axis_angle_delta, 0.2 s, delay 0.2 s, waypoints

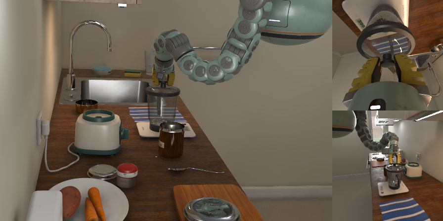R 201 -379 1125, -42 -28 -86, 60 -80 -3, 27. Camera 1712 709 1563, -78 -55 -29, -59 81 6

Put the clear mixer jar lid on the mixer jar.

position: -0.1 -0.1 -0.1; rotation: -0.97 0.09 0.22 0.2; gripper: 0.5
